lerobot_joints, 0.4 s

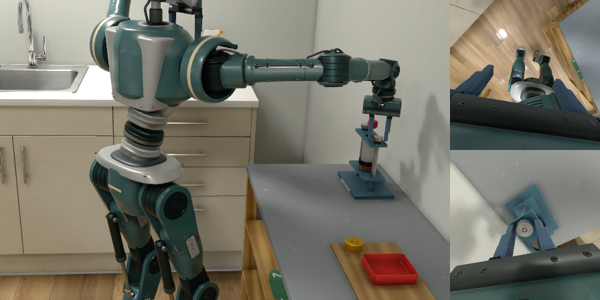R joints 102 60 -114 67 -80 81 -24, 516 -482 1022, 0 -1 -100, -49 87 -1, 36. L joints 131 41 -82 122 -45 100 -92, 259 126 1271, 0 0 -100, 0 -100 0, 110. Torso joints 471. Base. Camera -1093 -1340 1626, 68 64 -36, 69 -72 4
{"right_j1.pos": 102.4, "right_j2.pos": 59.9, "right_j3.pos": -113.6, "right_j4.pos": 67.4, "right_j5.pos": -79.7, "right_j6.pos": 80.8, "right_j7.pos": -23.7, "right_grip.pos": 33, "left_j1.pos": 131.2, "left_j2.pos": 41.2, "left_j3.pos": -82.5, "left_j4.pos": 122.4, "left_j5.pos": -44.6, "left_j6.pos": 100.3, "left_j7.pos": -92.2, "left_grip.pos": 100, "t1.pos": 471.0, "forward.pos": 0.0, "left.pos": 0.0, "turn_left.pos": 0.0}

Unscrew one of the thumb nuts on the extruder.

{"right_j1.pos": 104.2, "right_j2.pos": 59.4, "right_j3.pos": -116.9, "right_j4.pos": 67.2, "right_j5.pos": -78.0, "right_j6.pos": 79.6, "right_j7.pos": 31.2, "right_grip.pos": 32, "left_j1.pos": 131.1, "left_j2.pos": 41.2, "left_j3.pos": -82.5, "left_j4.pos": 122.5, "left_j5.pos": -44.6, "left_j6.pos": 100.3, "left_j7.pos": -92.2, "left_grip.pos": 100, "t1.pos": 471.5, "forward.pos": 0.0, "left.pos": 0.0, "turn_left.pos": 0.0}
